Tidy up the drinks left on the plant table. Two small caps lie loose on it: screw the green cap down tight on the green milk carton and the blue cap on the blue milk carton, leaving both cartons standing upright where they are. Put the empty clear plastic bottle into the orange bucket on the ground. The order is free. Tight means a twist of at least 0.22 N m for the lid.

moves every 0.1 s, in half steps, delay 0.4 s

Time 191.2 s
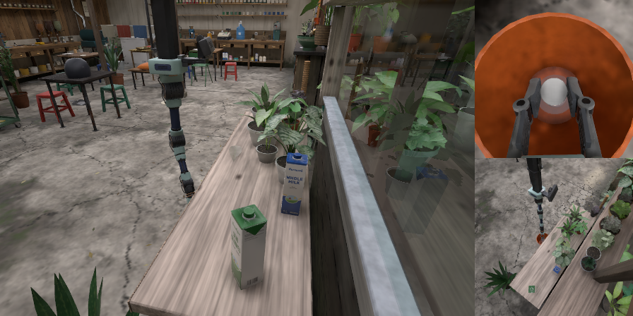C528 R430799591529577443411500455032e395688658

hold
hold
hold
hold
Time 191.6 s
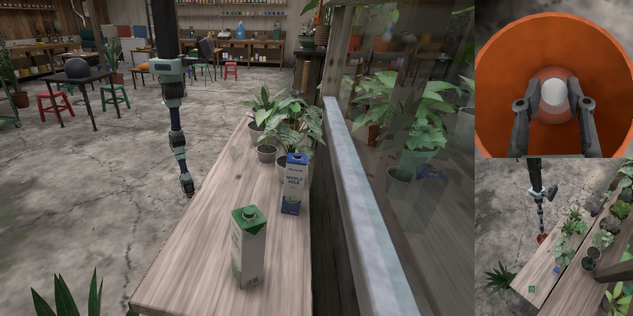C528 R430799591529577443411500455043e396688658

R498490504
R494470509
R491444516
R489420522
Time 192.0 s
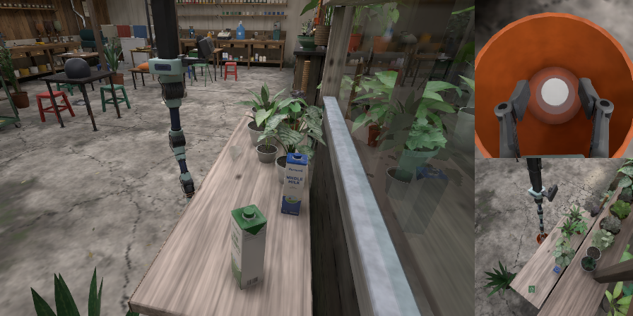C528 R430799591529577443411500455062e396688658

R489400522
R491396519
R494408512
R496428508
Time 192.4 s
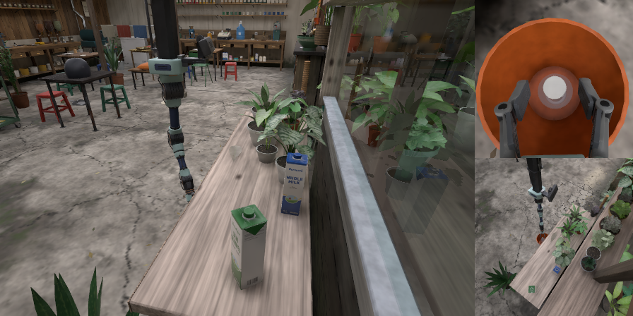C528 R428788594529577443411500455063e389685672

R496456505
R500480503
hold
hold
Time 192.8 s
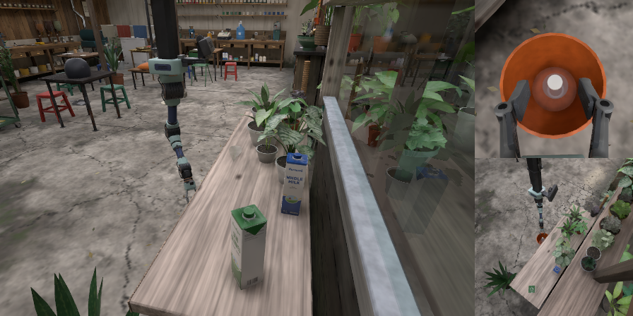C528 R426769597529577443411500455062e382679686

hold
hold
hold
hold
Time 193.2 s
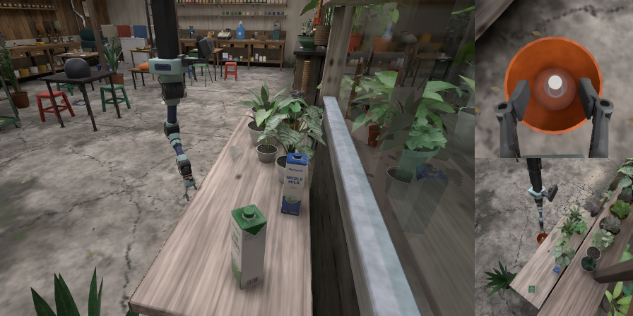C528 R426766597529577443411500455062e381678687

hold
hold
hold
hold
